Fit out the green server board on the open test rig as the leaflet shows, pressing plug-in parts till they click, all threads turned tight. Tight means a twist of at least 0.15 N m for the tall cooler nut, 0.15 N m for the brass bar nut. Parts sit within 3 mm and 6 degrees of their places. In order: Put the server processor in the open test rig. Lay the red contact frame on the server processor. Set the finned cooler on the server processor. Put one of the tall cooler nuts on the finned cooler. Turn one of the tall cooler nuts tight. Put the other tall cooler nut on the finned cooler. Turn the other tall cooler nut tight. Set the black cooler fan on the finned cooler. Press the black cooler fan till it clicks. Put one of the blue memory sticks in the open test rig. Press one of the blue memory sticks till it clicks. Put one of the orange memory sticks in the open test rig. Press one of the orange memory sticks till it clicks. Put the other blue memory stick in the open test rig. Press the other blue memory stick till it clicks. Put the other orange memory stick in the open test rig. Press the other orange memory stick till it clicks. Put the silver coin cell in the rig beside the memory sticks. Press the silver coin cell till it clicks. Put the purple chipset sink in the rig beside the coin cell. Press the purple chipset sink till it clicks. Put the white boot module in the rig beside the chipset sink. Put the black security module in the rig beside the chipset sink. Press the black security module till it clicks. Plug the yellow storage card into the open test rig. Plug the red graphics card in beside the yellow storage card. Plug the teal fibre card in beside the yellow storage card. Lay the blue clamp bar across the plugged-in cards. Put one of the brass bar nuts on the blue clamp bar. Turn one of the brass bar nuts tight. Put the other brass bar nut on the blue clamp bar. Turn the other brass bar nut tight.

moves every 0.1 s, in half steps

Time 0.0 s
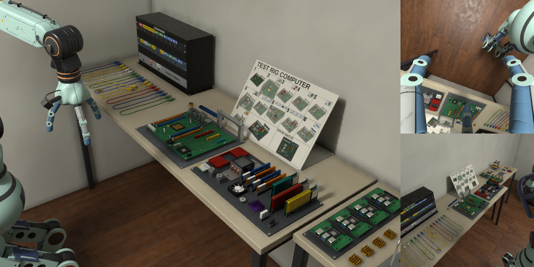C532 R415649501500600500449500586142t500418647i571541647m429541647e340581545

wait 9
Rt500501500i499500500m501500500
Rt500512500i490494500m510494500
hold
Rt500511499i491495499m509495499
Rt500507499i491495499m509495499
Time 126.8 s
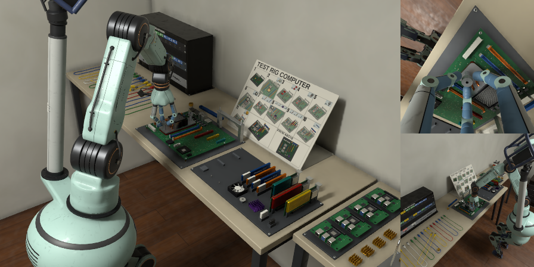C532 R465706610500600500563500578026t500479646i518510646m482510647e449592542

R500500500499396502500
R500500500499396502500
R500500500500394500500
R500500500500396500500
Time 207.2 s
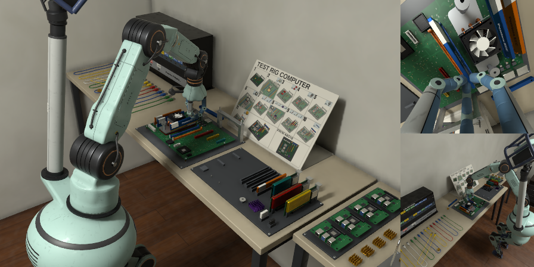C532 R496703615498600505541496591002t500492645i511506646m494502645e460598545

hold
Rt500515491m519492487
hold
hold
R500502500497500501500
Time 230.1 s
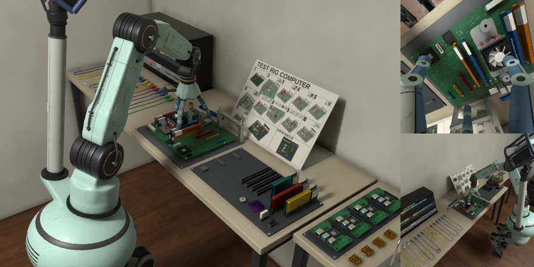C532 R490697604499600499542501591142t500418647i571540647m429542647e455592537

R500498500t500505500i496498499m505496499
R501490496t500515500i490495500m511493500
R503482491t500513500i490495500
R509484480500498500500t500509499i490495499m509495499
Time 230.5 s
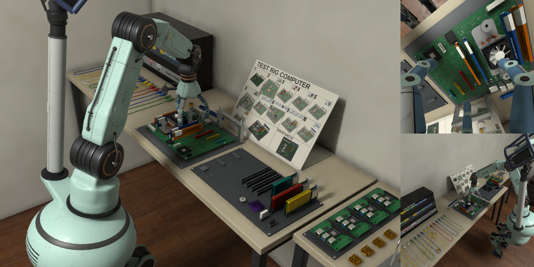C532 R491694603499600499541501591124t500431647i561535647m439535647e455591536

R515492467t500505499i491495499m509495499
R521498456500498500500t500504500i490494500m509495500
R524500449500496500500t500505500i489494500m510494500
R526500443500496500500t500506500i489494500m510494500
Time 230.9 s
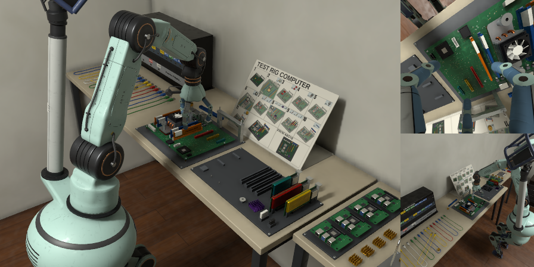C532 R495694593499600500539501592102t500437647i549528647m450529647e454589531

R527500439500496500500t500508500i490494500m510494500
R529500438500496500500t500509500i489494498m510494499
R530500436498496499500t500509500i490494494m510494495
R528500438498496499500t500508500i490494491m510494492
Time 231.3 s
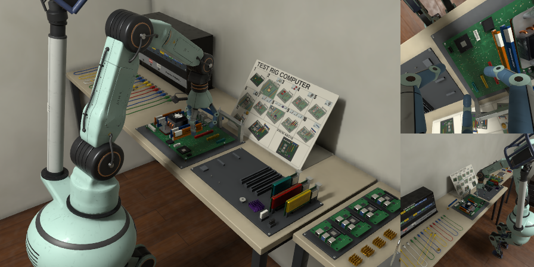C532 R502694579499600500536501593075t500448646i536521643m463521644e453586525

R528500438498496499500t500508500i489493488m512493487
R529500438500494500500t500511495i490494491m510494490
R529500438t500512492i490494495m510494494
R529500438499496497500t500512489i492495498m509495498
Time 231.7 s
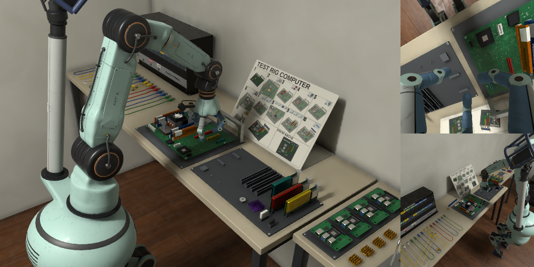C532 R508694566499600500533500594047t500461641i524513633m476514633e452585520

R528500438499496497500t500513491i495497500m505497500
R528500438500496500500t500510494i497498500m504498500
R529500438500496500500t500508497
R529500438498496499500t500505499
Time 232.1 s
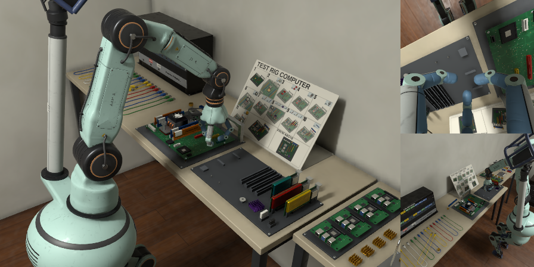C532 R514694554500600501530500595032t500473633i520511633m481511633e451584517

R529500438498496499500t500504500
R528500438498496499500t500497500i498499499m501499499
R528500436498496499500t500503500i499500500m500499500
R529500438500496500500m499500500
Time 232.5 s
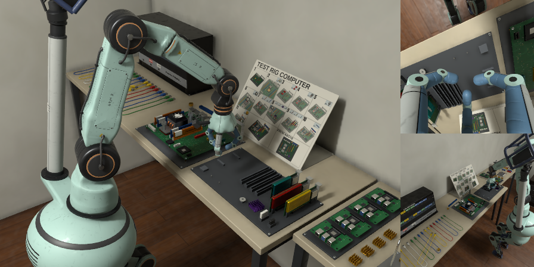C532 R521694538500600500527500596029t500475633i518511632m481510632e452584515

R529500438500496500500i501501500m499500500
R530500436498494499500
R529500438
R528500438500496500500
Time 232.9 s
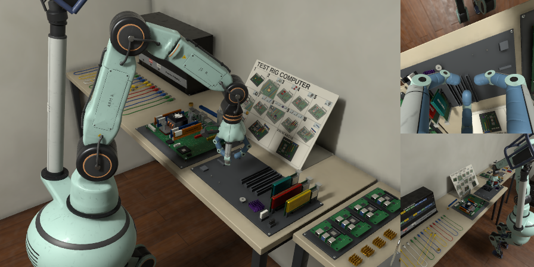C532 R527694525499600500524500597028t500478633i519511632m481511632e455585513

R528502438501496498500
R529508438499496497500
R529516440498496499500
R524526447
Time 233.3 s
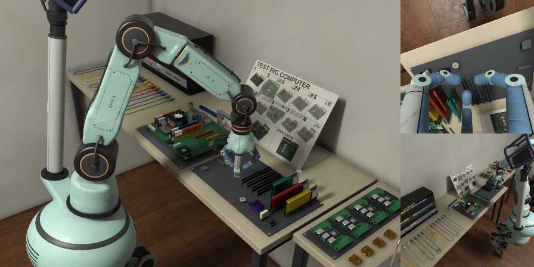C532 R534696512500600501521499598028t500478633i519511632m481511632e460586511

R519534456500498500500
R515540469
R511542479
R506540487498500499500
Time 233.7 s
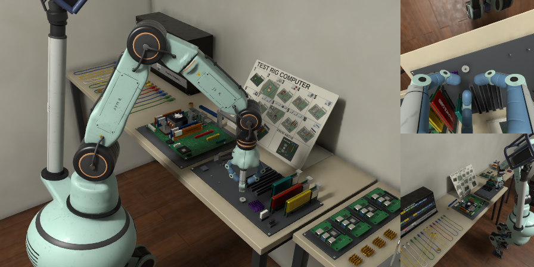C532 R537705506500600501520499598028t500478633i519511632m480511632e467589510

R503536492
R501532498
R500528500
R500522500
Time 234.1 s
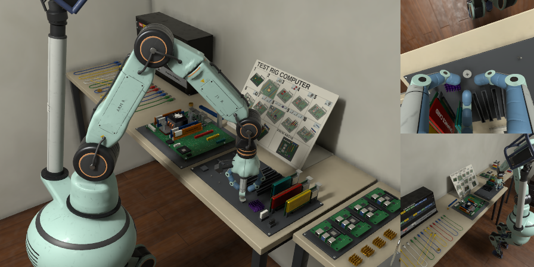C532 R537712505500600500520500598028t500478633i519511632m480511632e472591510

R498516499
hold
R500502500
hold
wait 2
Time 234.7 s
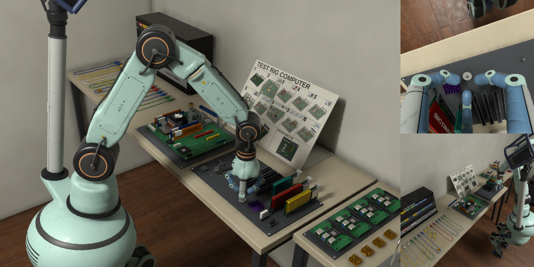C532 R537713505500600500520500598028t500478633i519511632m480511632e473592510

R502514501
R502526501
R500530500
R500522500
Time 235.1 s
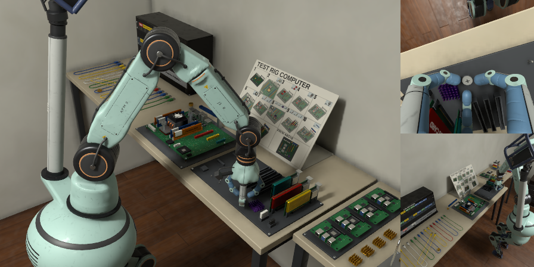C532 R537718505500600500520500598028t500478633i519511632m480511632e476594510

R500512500
R500504500
hold
R500500500
Rt500505499i496498500m504498500
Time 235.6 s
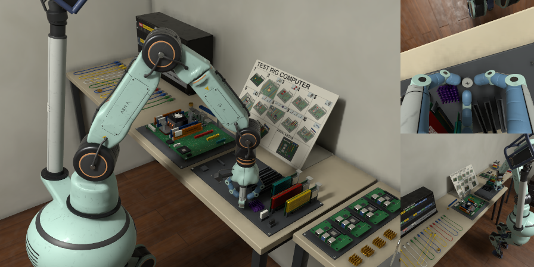C532 R537719505500600500520500598028t500478633i519511632m480511632e477594510

Rt500505499
Rt500504500i496498500m504498500
Rt500503500i496498500m504498500
Rt500503500i496498500m504498500
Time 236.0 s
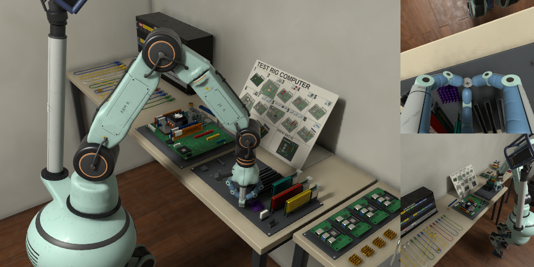C532 R537719505500600500520500598019t500483632i515509632m485508632e477594510

Rt500503500i496497500m504498500
Rt500504500i496497500m504498500
Rt500499500i500499500m501500500
Rt500502498i497498497m504498497
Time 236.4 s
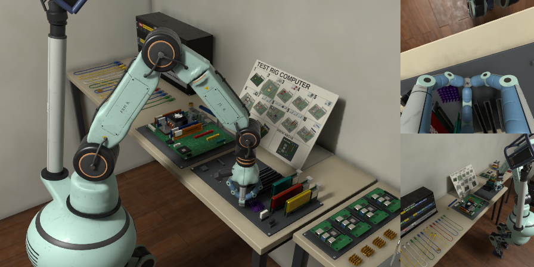C532 R537719505500600500520500598014t500485633i513508633m487507633e476594510

Ri495497496m505497496
Rt500503498
hold
R500498500
R500488500
R499474504500498500500
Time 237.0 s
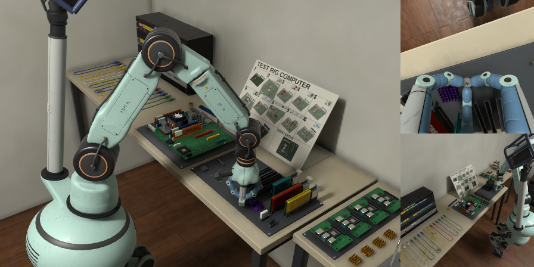C532 R537718505500600500520500598014t500485633i513508633m487507633e476594510

R489460513500494500500
R478456528500488500500
R462470550500472500500
R448486571500458500500
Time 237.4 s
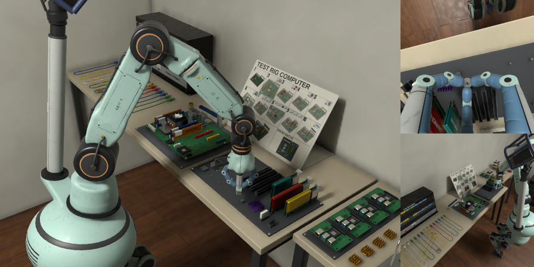C532 R532710511500600500509500600014t500485633i513508633m487507633e468590512

R441496581500450500500
R439500581502448501500
R436500582502446501500t500504497i494497496m506496496
R436500584501446503500i493497495m506496495
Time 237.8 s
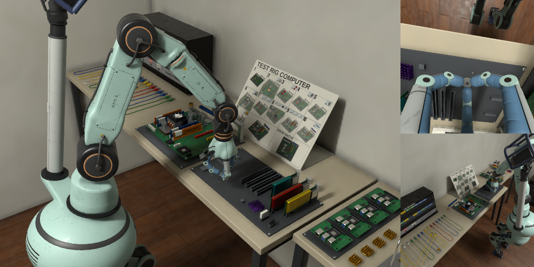C532 R519710529501600500471500596014t500485633i513508633m487507633e458586515

R438500583499448502500t500505497m507496495
R441500581500450500500
R438500583502448501500
R438500584502448501500
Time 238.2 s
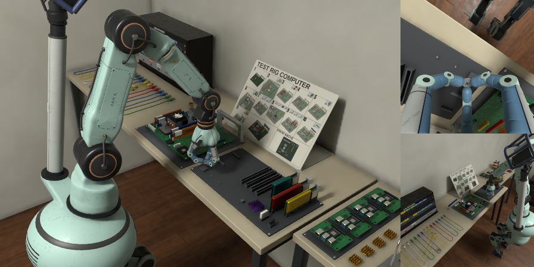C532 R505710546501600500436501577014t500485632i513508632m487507633e453584517

R438500584501448503500
R438500584501448503500
R438500583502448501500
R438500583502448501500
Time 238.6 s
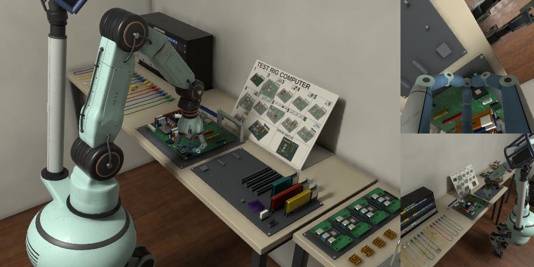C532 R492710564501600500412501547014t500485632i513508632m487507633e450584520

R438500583501448503500
R441500581501450503500
R448500573502456501500
R453502564502460501500
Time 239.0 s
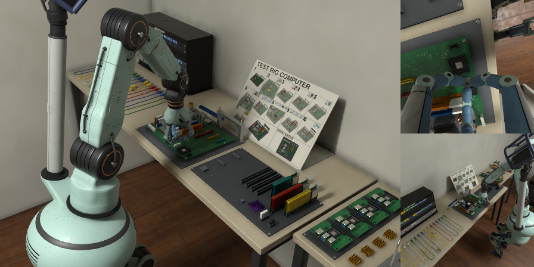C532 R479710581501600500401501512014t500485632i513508632m487507633e450586526

R461506552501468503500
R469512540501476503500
R484518522502488501500t500503498i495498498m505497497
R496522507
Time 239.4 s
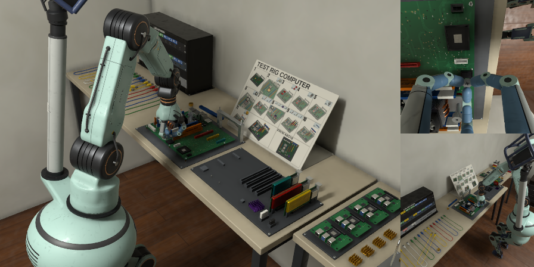C532 R472712590500600500400500494014t500485632i513508632m487507633e450588532

R499514502500500500500i495498497
R500506500
hold
hold
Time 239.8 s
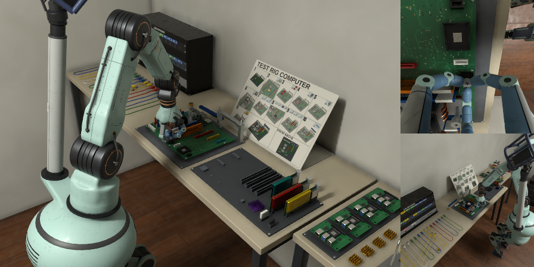C532 R472714590500600500400500493014t500485632i513508633m487507633e451589533

hold
R500502500
R500506500
R502510501
R501510503
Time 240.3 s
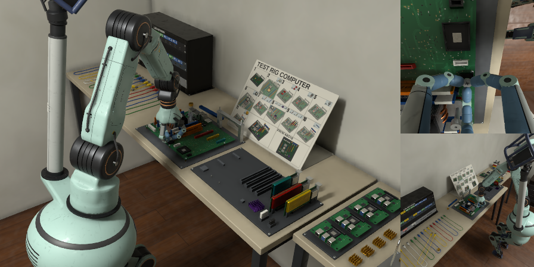C532 R472715590500600500400500494014t500485632i513508633m487507633e451589534

R499510502
R500512500
R500510500
hold
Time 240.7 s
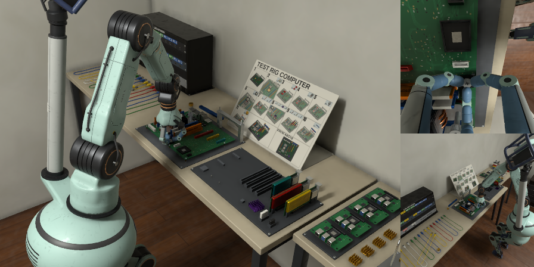C532 R472717590500600500400500494014t500485632i513508632m487507633e452590536

R500500500
Rt500504498i495497497m506497496
hold
hold
hold
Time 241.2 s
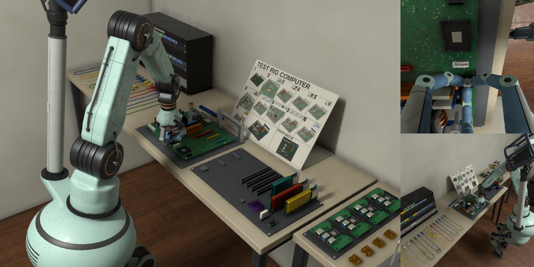C532 R472717590500600500400500494014t500485633i513508633m487507633e452590536

hold
Rt500503498i496498497m504497497
Rt500501499i499499499m502499499
R500500500500502500500t500499500i501501500m499501500
Rt500497500i503502500m497502500
Rt500494500i505503500m495503500
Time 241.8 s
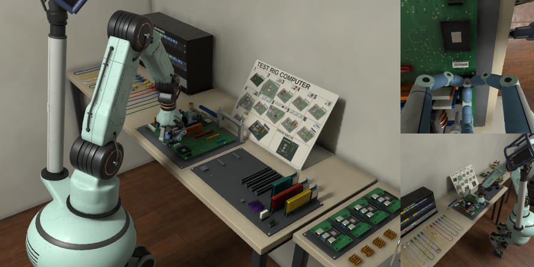C532 R472717590500600500400500494016t500484632i514508633m486507633e452590536

Rt500495500m495503500
R500496500
R501490498
hold
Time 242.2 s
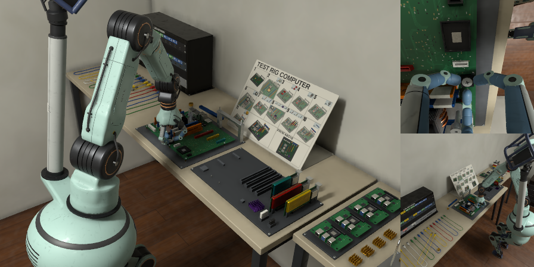C532 R472717590500600500400500494026t500479632i518511633m482510633e452590535

hold
R499500502
hold
R500500500
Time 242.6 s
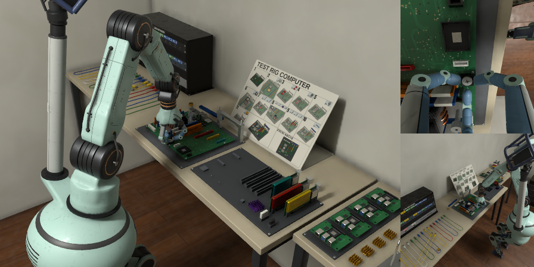C532 R472716590500600500400500494027t500479632i518511633m481510633e452590535

hold
Rt500506500i496497500m505498500
R500502500500498500500
Ri496497500m505498500
R500502500t500504500i495498500m505497500
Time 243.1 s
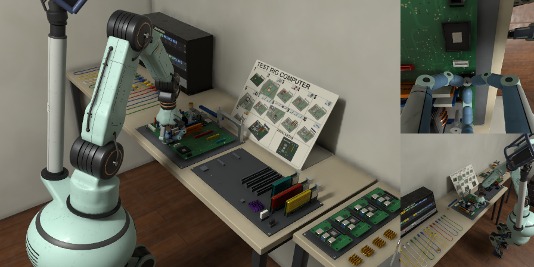C532 R472716590500600500400500494016t500484632i514508633m486508633e452590535

R500502500t500503500i495498500m504497500
R500502500t500504500i495498500m504497500
R500502500t500504500i496497500m505497500
R500502500501498503500t500504500i496497500m505497500
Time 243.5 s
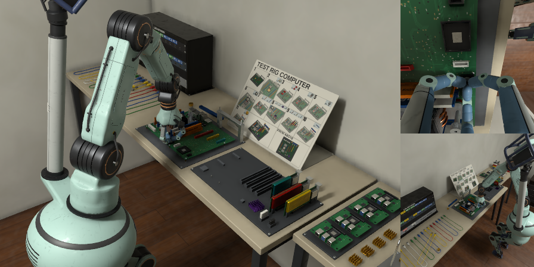C532 R472717590500600500400500493005t500489633i509505633m491505633e452590535

R500504500t500504500i496497500m505497500
R500508500500500500500t500505500i495497500m504498500
R500512500t500505500
R501514498t500501499i497499498m503499498
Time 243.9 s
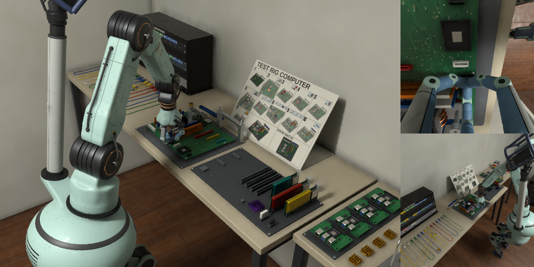C532 R472717590500600501400500493000t500492633i507504633m493504634e452590535

R501518498t500504497i494497496m506496496
R501522498t500506496i492495494m509495494
R501522498i491495494m510494494
hold
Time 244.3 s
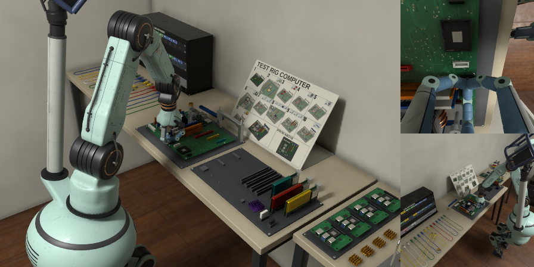C532 R472717590500600501400500493000t500493631i506504631m494505632e452590536

Rm509494495
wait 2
R499512497t500504498i494496497m507495496
R499504497t500499500i500500499m501498499
R500492500500500500500t500493501i507504501m494503501
R500478500t500491501i509505501m492504501
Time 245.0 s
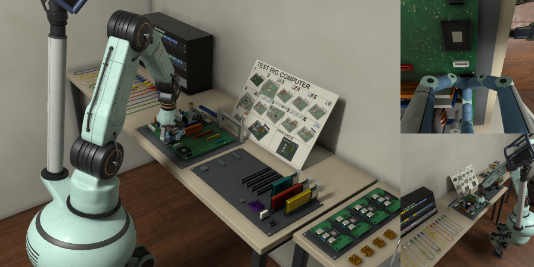C532 R472716590500600501400500493005t500489632i509505632m491505632e452590535

R500460500
R500450500
R500448500
R500450500
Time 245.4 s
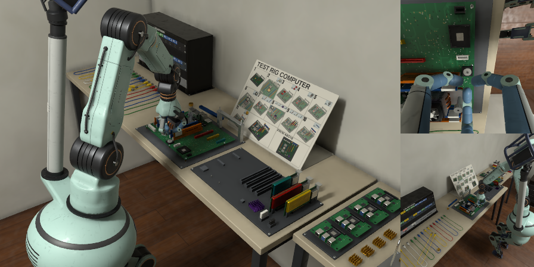C532 R472706590500600501400500493017t500483633i514508633m486508633e449587529

R500456500498500499500
R500464500
R502480501
hold
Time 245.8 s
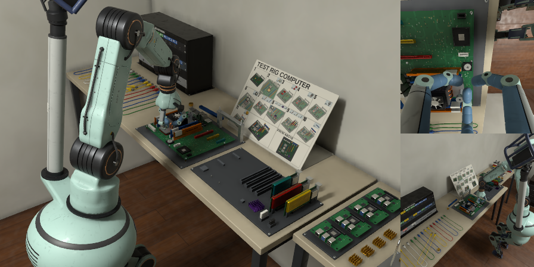C532 R472699590500600501400500493018t500483633i515508633m486508633e447585525

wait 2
Rm499501500
Rt500492506i507504506m493504506
Rt500476514i524514515m476514515
Rt500454516i541523516m460523516
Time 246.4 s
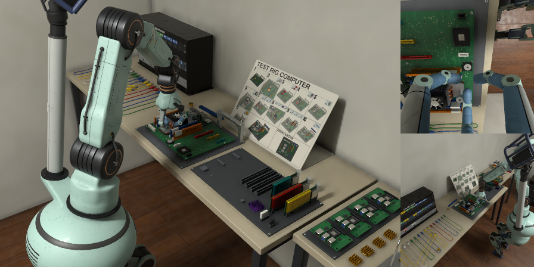C532 R472699590500600501400500493026t500479636i518510636m482510636e447585525

Rt500449509i547527508m453527508
Rt500460500m465520499
Rt500478496i520511496m480511496
hold
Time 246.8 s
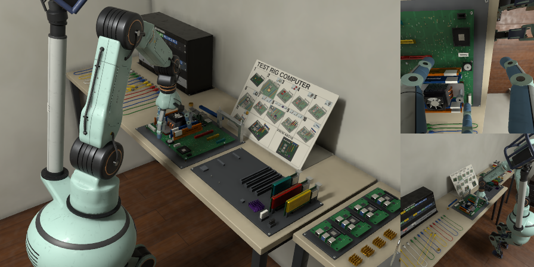C532 R472699590500600501400500493141t500422648i567539648m432539648e447585525

Rm497502499
Ri501501500
Rt500499500
R500496500t500505501i494497500m505497500
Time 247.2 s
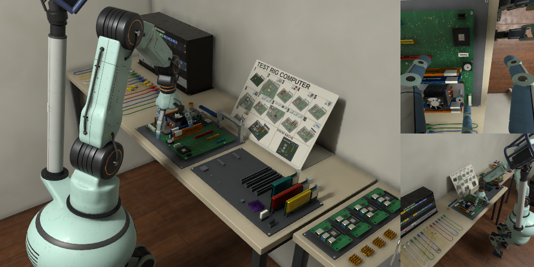C532 R472699590500600501400500493142t500418646i571541647m429541647e447585525

R501484496t500513500i489494500m510494500
R507470492500502500500m510494500
R522466474500510500500t500509499i491495499m509495499
R536474455500522500500t500506500i490495500m509495500
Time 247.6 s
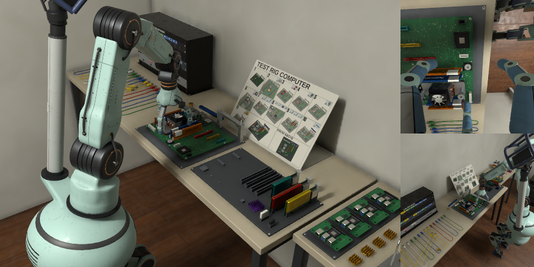C532 R474695589500600501400500494124t500430647i561535647m439535647e446583521

R550486439500532500500t500505500i490494500m510494500
R559496427500538500500t500505500i489494500m510494500
R561500426500542500500t500506500i490494500m510494500
R562500424498544499500t500508500i490494500m510494500
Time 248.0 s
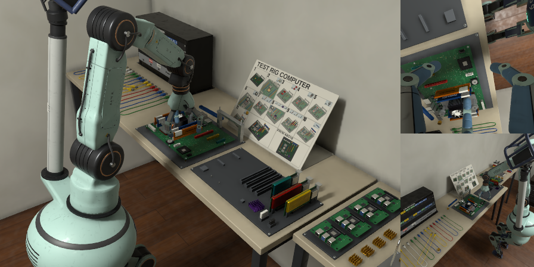C532 R485693575500600501402499519101t500437647i549528647m451528647e444582514

R562500424498542499500t500508500i490494500m510494500
R562500422498542499500t500509500i490494500m510494500
R562500422498542499500t500509500i490494500m510494500
R562500424498542499500t500509500i495497500m509495500
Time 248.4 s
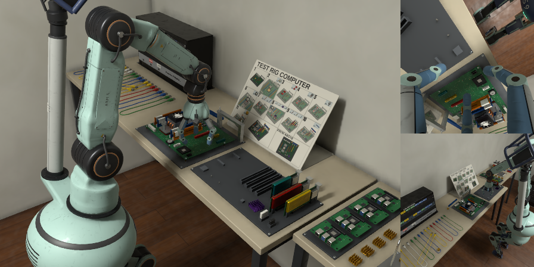C532 R500692556499600501415499553074t500449647i536521647m464521647e443581512

R564500424498542499500t500511500i496497500m505498500
R562502424498542499500t500512500i496498500m504498500
R562502424498542499500t500504500i499499500
R564500423498542499500t500503499i493496498m507496498
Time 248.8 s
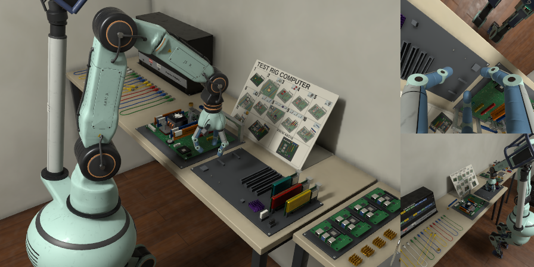C532 R513693540499600501436498576057t500461647i531518647m470518647e447582513

R564500423498542499500t500504500i499499500m501500500
R562500424498542499500t500504499i496498499m503498499
R562500422498544499500t500507499i494497499m506497499
R562502422498542499500t500502500i501501500m498501500
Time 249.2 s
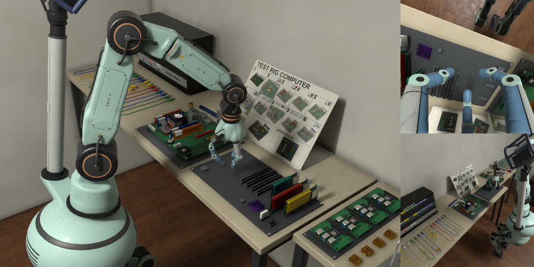C532 R527692523499600501463498593048t500465646i527515646m474515646e454584513

R564502424498542499500i503502501m496502501
R564506424498542499500
R559518427498542499500
R552532433499538497500
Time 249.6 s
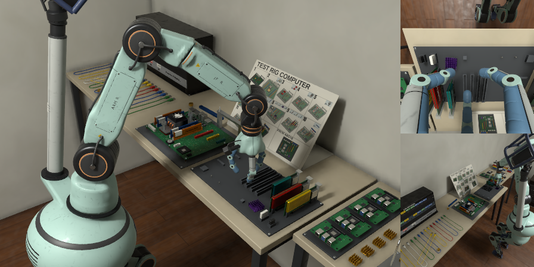C532 R541694507499600501494499600052t500466646i529517647m471517647e466589510

R539544452499522497500
R525554469498508499500
R514556484
R507550492
